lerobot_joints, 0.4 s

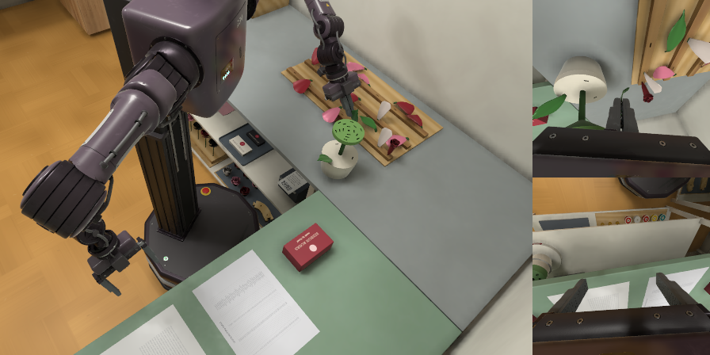R joints -39 102 -84 119 60 -10 104, 68 -450 830, 42 0 -91, 42 89 19, 110. L joints 71 89 -104 127 -23 -24 66, 439 286 918, 57 -18 -80, 59 77 24, 2. Torso joints 785. Base. Camera 453 -720 1822, -15 57 -81, 93 36 8
{"right_j1.pos": -39.5, "right_j2.pos": 102.3, "right_j3.pos": -83.8, "right_j4.pos": 118.6, "right_j5.pos": 59.6, "right_j6.pos": -9.8, "right_j7.pos": 104.2, "right_grip.pos": 100, "left_j1.pos": 70.7, "left_j2.pos": 88.9, "left_j3.pos": -103.9, "left_j4.pos": 126.6, "left_j5.pos": -23.4, "left_j6.pos": -24.5, "left_j7.pos": 66.3, "left_grip.pos": 1, "t1.pos": 784.6, "forward.pos": 0.0, "left.pos": 0.0, "turn_left.pos": 0.0}

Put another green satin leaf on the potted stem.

{"right_j1.pos": -39.5, "right_j2.pos": 102.3, "right_j3.pos": -83.7, "right_j4.pos": 118.6, "right_j5.pos": 59.6, "right_j6.pos": -9.8, "right_j7.pos": 104.3, "right_grip.pos": 100, "left_j1.pos": 62.8, "left_j2.pos": 92.0, "left_j3.pos": -109.7, "left_j4.pos": 129.7, "left_j5.pos": -0.2, "left_j6.pos": -23.7, "left_j7.pos": 83.4, "left_grip.pos": 0, "t1.pos": 784.6, "forward.pos": 0.0, "left.pos": 0.1, "turn_left.pos": 0.0}
